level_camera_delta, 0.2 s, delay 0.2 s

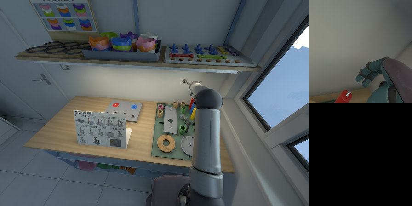R 360 593 760, 2 96 28, 68 -22 70, 48, tips 15 15 124, 24 79 125, 6 78 125, -10 40 66, -21 39 59. Base. Camera 862, 0 69 73, 100 0 0

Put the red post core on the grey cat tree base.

R556555555505508501499t500500500i500500500m500500500r500500500l501500500 B500500500
